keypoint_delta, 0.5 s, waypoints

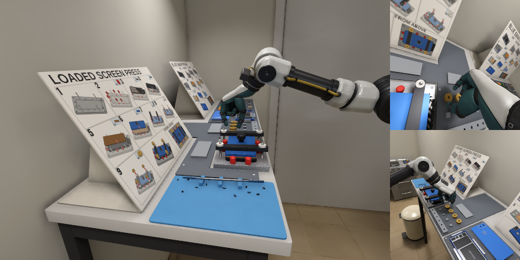R 118 198 670, -1 100 1, -76 -2 65, 20, tips 15 22 124, 15 72 126, 6 43 74, -10 40 66, -21 39 60. Base. Camera 240, -2 31 95, 100 6 0

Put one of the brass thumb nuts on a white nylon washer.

R501526500501500497495499503t500501500i500500500m500500499r500500500l500500500
